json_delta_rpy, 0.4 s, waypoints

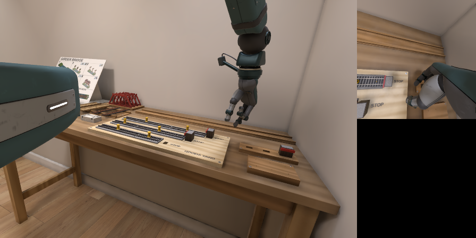R 485 413 93, -43 -17 -89, 78 41 -46, 19, tips 15 23 125, 15 71 125, 6 44 74. Base. Camera 280 -81 226, 6 96 -27, 100 -4 8

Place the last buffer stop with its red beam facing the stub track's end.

{"arm": {"position": {"x": 72.5, "y": -20.1, "z": -3.2}, "rotation": {"roll": -0.6, "pitch": -12.9, "yaw": 21.5}, "thumb": {"thumb_x": 0.2, "thumb_y": -1.0, "thumb_z": 0.1}, "index": {"index_x": -0.2, "index_y": -0.4, "index_z": -0.2}, "middle": {"middle_x": -0.1, "middle_y": 0.0, "middle_z": 0.1}}, "base": {"forward": 0.1, "left": 0.0, "turn_left": 0.0}}
